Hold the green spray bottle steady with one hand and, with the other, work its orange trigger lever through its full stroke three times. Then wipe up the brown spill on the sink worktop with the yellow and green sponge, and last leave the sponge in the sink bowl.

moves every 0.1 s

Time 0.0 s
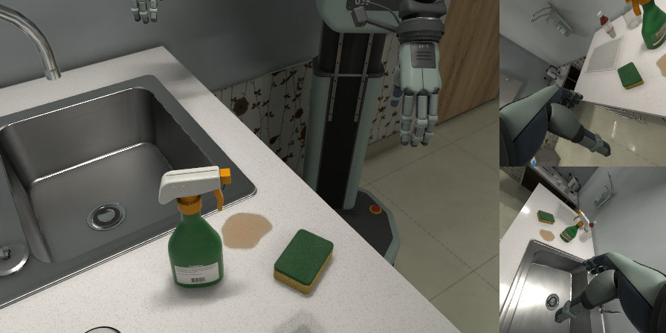C541 R455579458501600500497500400081t513490603i518589604m503590605r489590602e510509493 L558599398501600500502500600080t513510603i518411604m503411605r489410602e612536458

R501499501 L501499501
R501500501
R500502499
R499506495501500501500e498502496
R498511491502501501500e497502495
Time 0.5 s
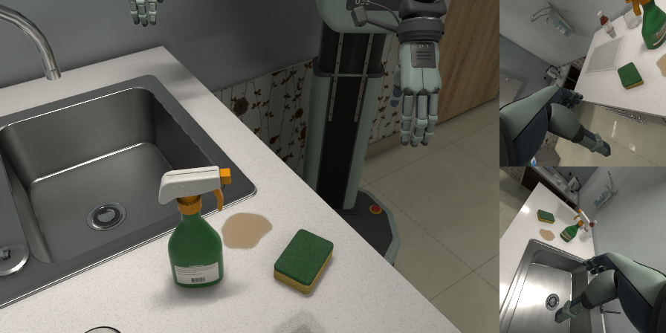C541 R455580457501600500497500400081t513490603i518589604m503590605r489590602e510509492 L558599398501600500502500600080t513510603i518411604m503411605r489410602e612536458

R497516488503501501500e496503493
R496520485503501502500e494505492
R496524481504501503500e493506490
R497528478504501503500e493507489
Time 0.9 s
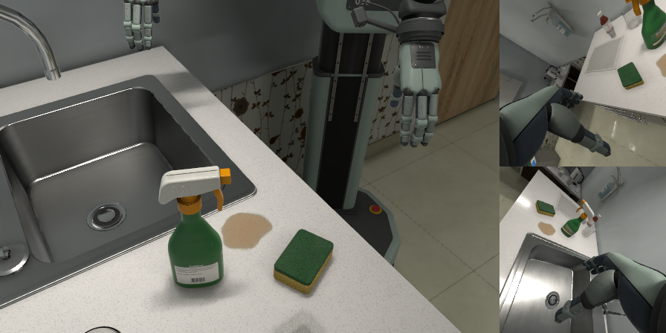C541 R453590450498600506496506400081t513490603i518589604m503590605r489590602e507511489 L558599398501600500502500600080t513510603i518411604m503411605r489410602e612536458

R499531476504500504500e492508488
R501534474504500505500e491509487
R503535472504499506500e491509486
R506535471504499507500e491510486
